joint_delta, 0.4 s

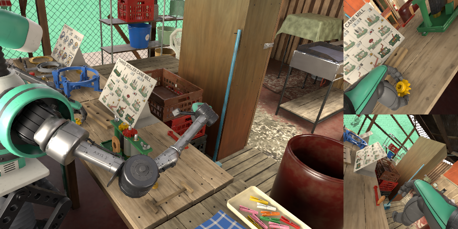R joints 45 59 -27 82 101 -53 -42, 602 -334 252, 31 26 -92, 70 59 40, 48, tips 15 15 124, 23 78 125, 6 78 125, -10 40 66, -21 39 59. L joints 90 76 -122 103 82 -18 -3, 451 320 26, 1 -1 -100, -85 52 -1, 41, tips 15 -19 124, 23 -75 125, 7 -76 125, -10 -40 62, -21 -40 56. Torso joints 309. Base. Camera -241 -866 840, 69 53 -49, 65 -76 8

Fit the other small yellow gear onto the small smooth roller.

R500500500499500500499501t500500500i500500500m500500500r500500500l500500500 L546530559627346378717481t501484497i499509498m499508498r500499496l500499497 B500500500
